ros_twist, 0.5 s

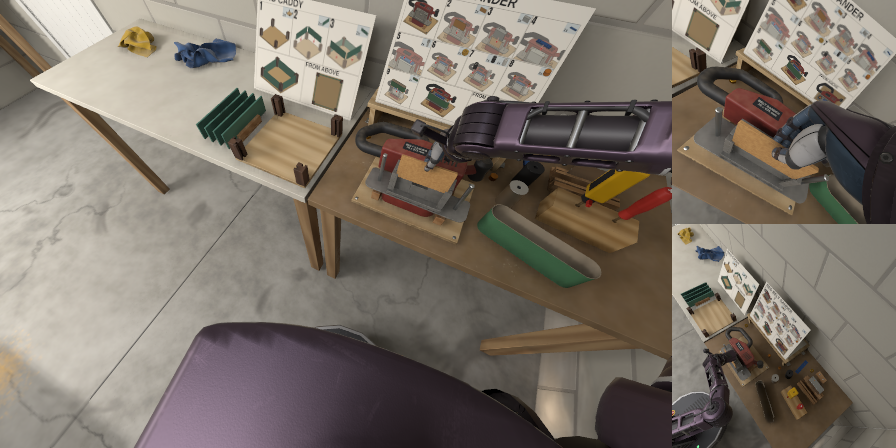R 536 -53 205, -2 19 -98, 99 -15 -5, 1, tips 12 31 104, 19 45 105, 5 45 105, -9 36 47, -18 35 42. Base. Head 19 61. Camera 113 19 625, 45 15 -88, 32 -95 0

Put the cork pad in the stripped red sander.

twist: {linear: {x: -0.004, y: -0.003, z: -0.053}, angular: {x: 0.00, y: 0.00, z: 0.00}}
gripper: {position: 0.000}
thumb: {thumb_x: 0.000, thumb_y: 0.000, thumb_z: 0.000}
index: {index_x: 0.000, index_y: 0.000, index_z: 0.000}
middle: {middle_x: 0.000, middle_y: 0.000, middle_z: 0.000}
ring: {ring_x: 0.000, ring_y: 0.000, ring_z: 0.000}
little: {little_x: 0.000, little_y: 0.000, little_z: 0.000}
cmd_vel: {linear: {x: 0.000, y: 0.000}, angular: {z: 0.000}}
head: {pan: 0.00, tilt: 0.00}
